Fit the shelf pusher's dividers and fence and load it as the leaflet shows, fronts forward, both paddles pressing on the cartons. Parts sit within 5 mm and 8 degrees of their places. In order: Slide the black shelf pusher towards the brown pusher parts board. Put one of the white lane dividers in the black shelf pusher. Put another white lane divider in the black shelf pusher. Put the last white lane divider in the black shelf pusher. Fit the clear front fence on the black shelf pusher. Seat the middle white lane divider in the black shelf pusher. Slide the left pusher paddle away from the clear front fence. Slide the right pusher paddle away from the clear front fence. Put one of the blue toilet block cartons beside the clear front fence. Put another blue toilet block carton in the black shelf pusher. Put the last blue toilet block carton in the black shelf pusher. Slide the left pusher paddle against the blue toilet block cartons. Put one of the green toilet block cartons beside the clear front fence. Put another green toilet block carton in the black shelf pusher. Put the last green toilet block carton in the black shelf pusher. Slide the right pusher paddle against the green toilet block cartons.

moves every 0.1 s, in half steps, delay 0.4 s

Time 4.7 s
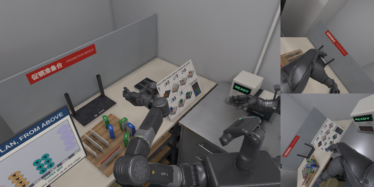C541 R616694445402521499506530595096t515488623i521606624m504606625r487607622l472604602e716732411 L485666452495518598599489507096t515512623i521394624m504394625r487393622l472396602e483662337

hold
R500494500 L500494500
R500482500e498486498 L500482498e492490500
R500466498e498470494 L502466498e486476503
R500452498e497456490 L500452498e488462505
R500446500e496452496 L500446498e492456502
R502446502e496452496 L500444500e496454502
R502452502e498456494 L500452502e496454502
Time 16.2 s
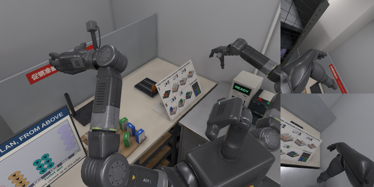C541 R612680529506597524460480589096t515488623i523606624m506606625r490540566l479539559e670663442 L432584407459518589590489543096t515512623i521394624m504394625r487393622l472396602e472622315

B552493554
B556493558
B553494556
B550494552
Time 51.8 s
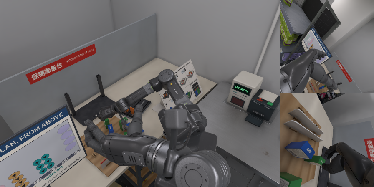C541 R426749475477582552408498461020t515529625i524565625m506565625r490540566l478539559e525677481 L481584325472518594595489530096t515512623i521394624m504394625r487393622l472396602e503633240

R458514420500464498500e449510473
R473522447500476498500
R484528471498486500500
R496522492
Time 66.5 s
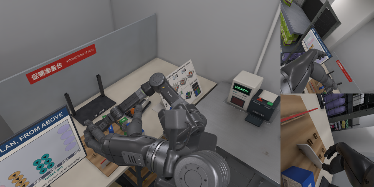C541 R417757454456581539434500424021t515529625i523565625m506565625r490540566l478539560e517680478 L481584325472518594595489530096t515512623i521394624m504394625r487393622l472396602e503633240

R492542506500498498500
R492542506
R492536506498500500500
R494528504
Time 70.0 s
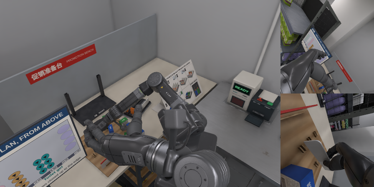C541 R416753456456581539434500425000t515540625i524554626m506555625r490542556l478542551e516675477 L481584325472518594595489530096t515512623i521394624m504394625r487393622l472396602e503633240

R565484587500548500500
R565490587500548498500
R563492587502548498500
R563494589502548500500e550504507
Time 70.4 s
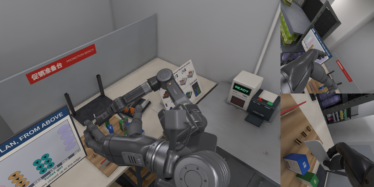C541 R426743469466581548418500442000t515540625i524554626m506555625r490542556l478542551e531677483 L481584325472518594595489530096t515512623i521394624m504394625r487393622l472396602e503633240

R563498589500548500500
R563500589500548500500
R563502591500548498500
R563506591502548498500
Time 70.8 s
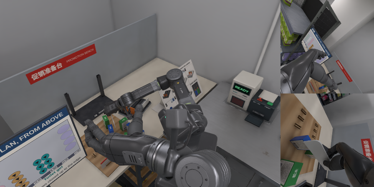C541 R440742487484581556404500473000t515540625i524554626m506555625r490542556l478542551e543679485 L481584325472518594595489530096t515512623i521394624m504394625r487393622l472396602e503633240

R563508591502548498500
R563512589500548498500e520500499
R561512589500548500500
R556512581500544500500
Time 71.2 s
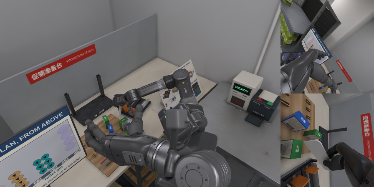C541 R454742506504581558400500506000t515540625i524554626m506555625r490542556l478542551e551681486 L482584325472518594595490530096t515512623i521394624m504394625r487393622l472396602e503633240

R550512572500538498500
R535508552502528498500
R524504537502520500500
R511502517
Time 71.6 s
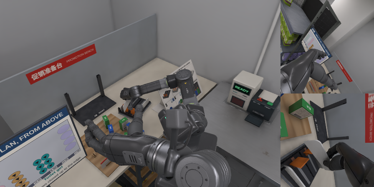C541 R468745524523582553408500539000t515540625i524554626m506555625r490542556l478542551e555682486 L482584325472518594595489530096t515512623i521394624m504394625r487393622l472396602e503633240

hold
hold
hold
hold
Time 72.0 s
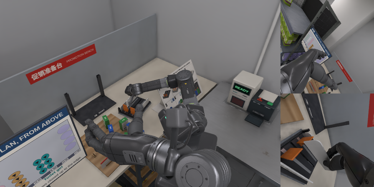C541 R474746532531581549415500552000t515540625i524554626m506555625r490542556l478542551e555683486 L482584326472518594595490530096t515512623i521394624m504394625r487393622l472396602e503633240

hold
R496498498
R494498498
Ri498493497r500501500
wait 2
R500502498498500504500
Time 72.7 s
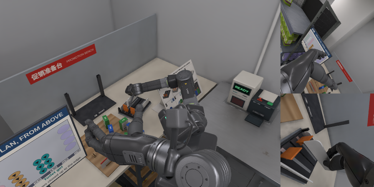C541 R474746532530581550414500552000t515540625i524554626m506555625r490542556l478542551e555683486 L482584326472518594595490530096t515512623i521394624m504394625r487393622l472396602e503633240

R500506496498500508500
R500522498499500510500
R500538498499498510500
R500556498
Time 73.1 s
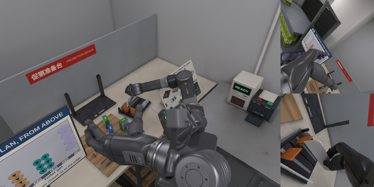C541 R474747532530582549414500552000t515540625i523554625m506555625r490543556l478542551e555683486 L482584326472518594595489530096t515512623i521394624m504394625r487393622l472396602e503633240

R500562498498500502500e486510501
R498556500
R496544500
R498534498
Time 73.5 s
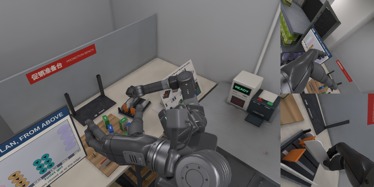C541 R474754532524584549414495551000t515540625i523554625m506555625r490543556l478542551e556686486 L482584325472518594595490530096t515512623i521394624m504394625r487393622l472396602e503633240

R498520500
R500512504
R502508504
R500508502502500500500
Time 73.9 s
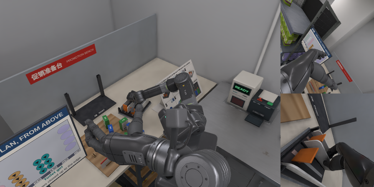C541 R474764532524584548414495551000t515540625i523554625m506555625r490543556l478542551e553688486 L481584326472518594595490530096t515512623i521394624m504394625r487393622l472396602e503633240

R498508500504500498500
R496510498506500496500
R496510498
R498506498
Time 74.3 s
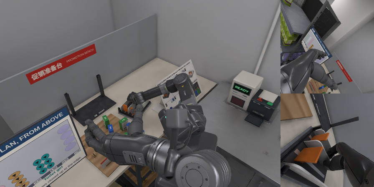C541 R475766532524584549414495551000t515540625i523554625m506555625r490543556l478542551e552689486 L482584326472518594595490530096t515512623i521394624m504394625r487393622l472396602e503633240

hold
hold
R498502500
hold
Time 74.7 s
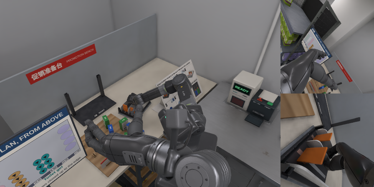C541 R474768532526582551414495551000t515540625i523554625m506555625r490543556l478542551e551690486 L481584325472518594595489530096t515512623i521394624m504394625r487393622l472396602e503633240

Rt500506498i499496499m500497499
Rt501500500i500501500m500499500
Rt500499500m500501500
Rt500499500i500502500m500502500
Rt500498500i500502500m500503500
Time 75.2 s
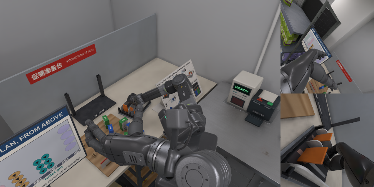C541 R474768532526582551414495551000t515540625i523554626m506555625r490543556l478542551e551690486 L482584325472518594595490530096t515512623i521394624m504394625r487393622l472396602e503633240

Rt500497500i500503500m500503500
R498500500502500500500t500493500i500507500m500507500r500498504l501498502
R498498498i500506500m500505500l501498503
Rr500498507l501498505
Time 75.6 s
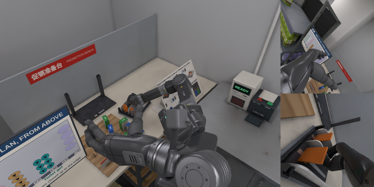C541 R475768532526582551414495551004t515538625i523556626m506557625r490543556l478542551e551690486 L482584325472518594595490530096t515512623i521394624m504394625r487393622l472396602e503633240

hold
hold
Rr500500502l500500502
Rr500500502
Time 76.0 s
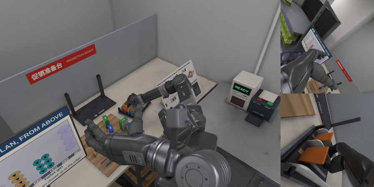C541 R475768532526582551414495551016t514531625i523563626m506563625r490541560l479539554e551690486 L482584325472518594595490530096t515512623i521394624m504394625r487393622l472396602e503633240

Rl500500502
R498488500r500500502l500500502
R498470500
R496448492498500500500
R493432480498500502500
R486434457494498506500t500498500i500502500m500502500e522480501
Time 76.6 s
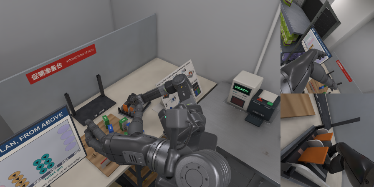C541 R475768532526582551414495551017t515531625i523563626m506563625r490541565l479539558e551690486 L482584326472518594595490530096t515512623i521394624m504394625r487393622l472396602e503633240

R476450427491498513500e514482501
R469468405489498519500
R467478398489498521500
R464482394487500521500
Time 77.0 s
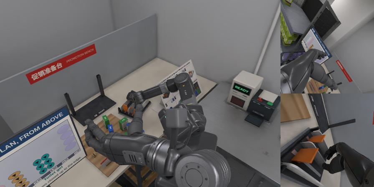C541 R474757529524583551414494551017t515531625i523563626m506563625r490541566l478539559e556686486 L482584326472518594595490530096t515512623i521394624m504394625r487393622l472396602e503633240

R467486396485500521500
R466490394483498523500e484500501
R467490396483498525500e484498501
R466492394483500527500e476500501
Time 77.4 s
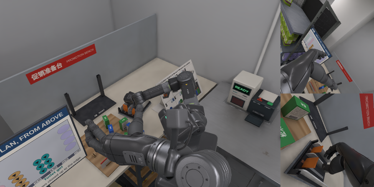C541 R468751510512589544415486551021t514529625i523565626m506565625r490541566l478539559e557685486 L482584325472518594595490530096t515512623i521394624m504394625r487393622l472396602e503633240

R466494394481502525500
R467498396479502523500
R465500396475502521500
R465504398473502517500
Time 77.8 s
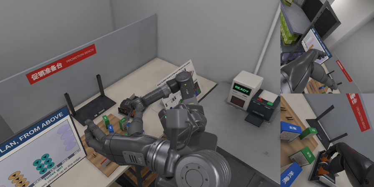C541 R461749488496594534418478552021t514529625i523565626m506565625r490541566l478539559e553686486 L482584325472518594595490530096t515512623i521394624m504394625r487393622l472396602e503633240

R465506398471502516500e442510493
R465508398469502512500
R465508396468500508500
R465510398470500504500
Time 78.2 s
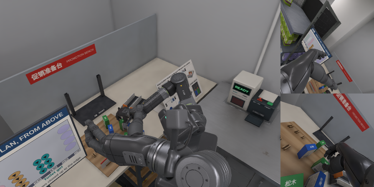C541 R454749466481596520423473557021t514529625i523565626m506565625r490541566l478539559e544689486 L482584325472518594595489530096t515512623i521394624m504394625r487393622l472396602e503633240

R465512398470500500500e425514476
R465514402472500495500e427514474
R467512410474498493500e432512471
R472512425478498495500e447514475
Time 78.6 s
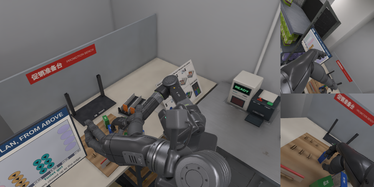C541 R447750444474596499425480563021t514529625i523565626m506565625r490541566l478539559e530692483 L481584325472518594595489530096t515512623i521394624m504394625r487393622l472396602e503633240

R479508445482498497500
R488504467490500497500
R495502486
R498500498498500500500
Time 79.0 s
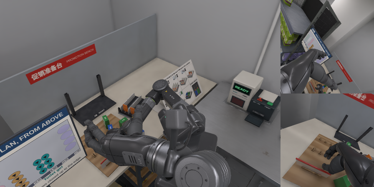C541 R440753424477595481424495565021t514529625i523565626m506565625r490541566l478539559e517694478 L481584325472518594595489530096t515512623i521394624m504394625r487393622l472396602e503633240

hold
hold
hold
hold
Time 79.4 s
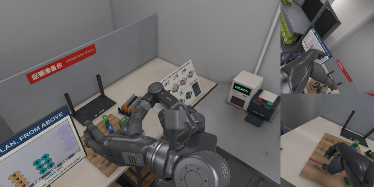C541 R438754417478594475424500565021t514529625i523565626m506565625r490541566l478539559e513696476 L481584325472518594595489530096t515512623i521394624m504394625r487393622l472396602e503633240

hold
R500500504
hold
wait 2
R504516500
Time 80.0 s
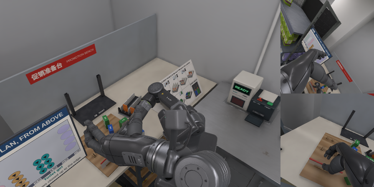C541 R438754417478594474424500565021t514529625i523565626m506565625r490541566l478539559e514696476 L481584325472518594595489530096t515512623i521394624m504394625r487393622l472396602e503633240

R508532496500498500500
R504544496
R498544496
R496538498
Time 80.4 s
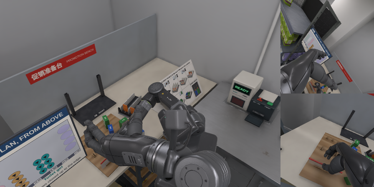C541 R438755417478594474424500565021t514529625i523565626m506565625r490541566l478539559e514696476 L481584325472518594595489530096t515512623i521394624m504394625r487393622l472396602e503633240

R498528498e496514494
R498516498e494502496
hold
hold
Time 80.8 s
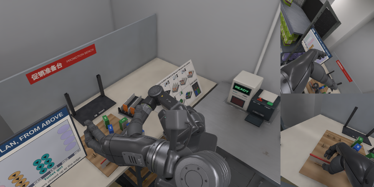C541 R439764416478594474424500565021t514529625i523565626m506565625r490541566l478539559e514702475 L481584325472518594595489530096t515512623i521394624m504394625r487393622l472396602e503633240

Rt501505500i500497500m500497500
Rt501507500i500494500m500495500
Rt500507500m500495500
Rt500506500i500494500m500494500
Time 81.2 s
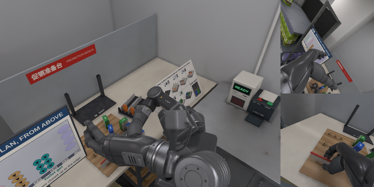C541 R439766416478594474424500565021t514529625i523565626m506565625r490541566l478539559e513702475 L481584325472518594595489530096t515512623i521394624m504394625r487393622l472396602e503633240

Rt500506500i500494500m500495500
Rt500506500i500494500m500494500
Rt500505500i500494500m500494500
Rt500504499i500498499m500499499
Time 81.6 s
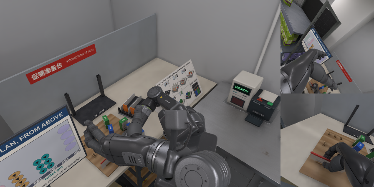C541 R439766416478594474424500565007t515536625i523559626m506559626r490541566l478539559e513702475 L481584325472518594595489530096t515512623i521394624m504394625r487393622l472396602e503633240

Rt501509497i499497498m500498498r500500499l501500499
Rt501514495i499495497m500496497r500500497l501500497
R498500502t501514495i498493498m500494497
Ri498493497r500500497l501500497
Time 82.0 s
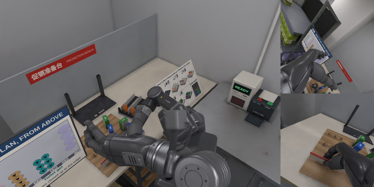C541 R439765416478594474424500565001t515538626i524554626m506555626r490541566l478539559e513702475 L481584325472518594595489530096t515512623i521394624m504394625r487393622l472396602e503633240

Rm499494497r500500497l500500498
Rl500500498
R500492502r500500497l500500498
R500480502
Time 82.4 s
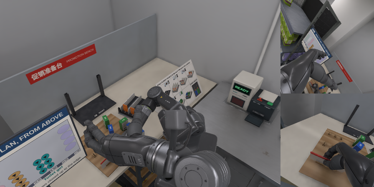C541 R439766416478594474424500565000t515541625i524555626m507555626r490540563l479539556e513702475 L481584325472518594595489530096t515512623i521394624m504394625r487393622l472396602e503633240

R500460502i499493498r499500497l500501498
R500440502
R498422504502500500500
R500414508502502498500r500501498l500501499e502450508
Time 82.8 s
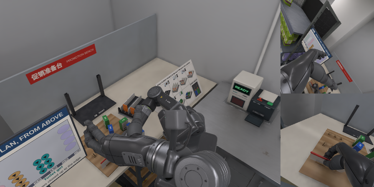C541 R439764416478594474424500565000t515541625i523555625m506555625r491540560l479539554e513701475 L481584325472518594595489530096t515512623i521394624m504394625r487393622l472396602e503633240

R503416524500510498500e513448513
R511428550500520500500e527454517
R516450575500532500500
R521472595500540500500t502512495r500502499l500501499
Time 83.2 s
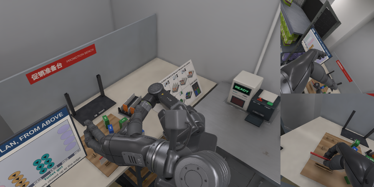C541 R439750417478594475424500565000t515541625i524555626m506555625r490541558l478540552e514694476 L481584325472518594595489530096t515512623i521394624m504394625r487393622l472396602e503633240

R521490605500546500500
R522496609500546498500e545496516
R522498607500546498500e543492514
R522500607500546500500e539496510
